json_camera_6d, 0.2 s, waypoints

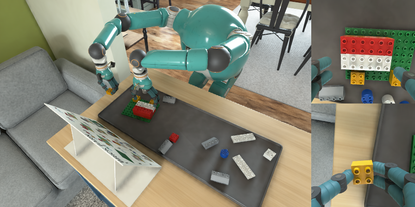R -242 -72 1067, 8 69 72, 89 27 -36, 25, tips 0 -22 145, 12 20 146, -12 21 145. L -49 -16 969, 8 70 71, -91 -25 34, 94, tips 0 56 145, 12 -56 146, -12 -55 146. Base. Camera 775, -8 -69 -72
{"right": {"position": [-0.242, -0.072, 1.067], "rotation": [0.439, -0.673, 0.596, 0.895, 0.268, -0.357], "gripper": 0.025, "thumb": [0.000, -0.022, 0.145], "index": [0.012, 0.020, 0.146], "middle": [-0.012, 0.021, 0.145]}, "left": {"position": [-0.049, -0.016, 0.969], "rotation": [-0.416, 0.674, -0.610, -0.906, -0.246, 0.345], "gripper": 0.094, "thumb": [0.000, 0.056, 0.145], "index": [0.012, -0.056, 0.146], "middle": [-0.012, -0.055, 0.146]}, "base": [0.000, 0.000, 0.000]}

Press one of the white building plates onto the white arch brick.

{"right": {"position": [-0.242, -0.072, 1.066], "rotation": [0.439, -0.673, 0.596, 0.895, 0.268, -0.357], "gripper": 0.010, "thumb": [0.000, 0.009, 0.131], "index": [0.012, -0.007, 0.133], "middle": [-0.012, -0.003, 0.135]}, "left": {"position": [-0.024, -0.006, 0.951], "rotation": [-0.368, 0.686, -0.627, -0.926, -0.210, 0.313], "gripper": 0.075, "thumb": [0.000, 0.048, 0.145], "index": [0.012, -0.043, 0.146], "middle": [-0.012, -0.042, 0.146]}, "base": [0.000, 0.000, 0.000]}
